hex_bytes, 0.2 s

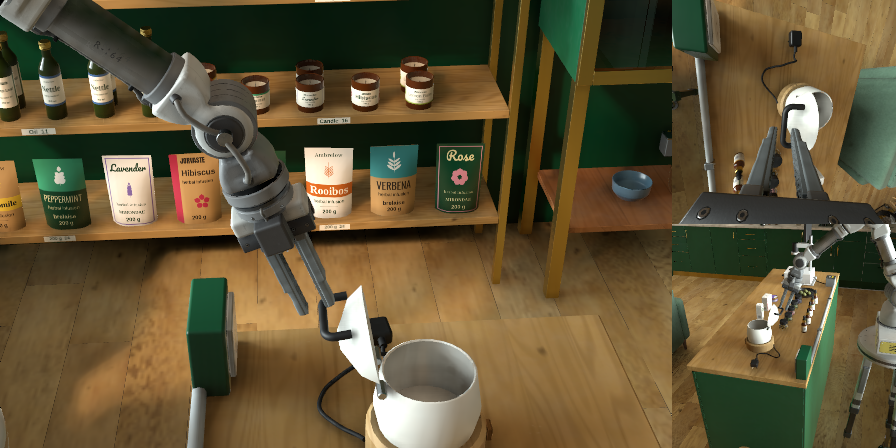R -30 664 860, 34 94 2, 94 -34 6, 19. Camera 910, 0 55 84, 100 1 0

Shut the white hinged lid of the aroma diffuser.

8037FA8A8800800800C1F
